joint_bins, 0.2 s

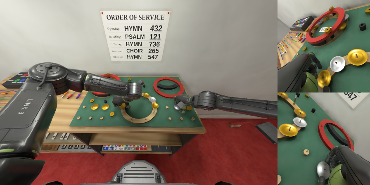R joints 101 66 -123 122 44 -46 66, 451 -252 16, 1 1 -100, 98 20 1, 23, tips 16 21 106, 17 73 107, 6 44 71, -9 40 63, -21 40 57. L joints 95 16 -112 102 70 -101 147, 461 104 27, 0 1 -100, -50 -87 -1, 30, tips 16 -16 107, 16 -78 108, 6 -44 68, -10 -40 60, -22 -40 54. Torso joints 347. Base. Head 0 46. Camera 103 -2 517, 70 0 -72, 0 -100 0

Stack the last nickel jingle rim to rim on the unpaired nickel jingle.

128 128 128 128 129 128 128 20 129 129 128 129 127 128 128 128 126 128 128 127 128 128 128 128 128 128 128 128 128 128 79 128 128 128 128 128 128 128 129 131 127 127 130 129 130 130 128 128 128 128 128 128
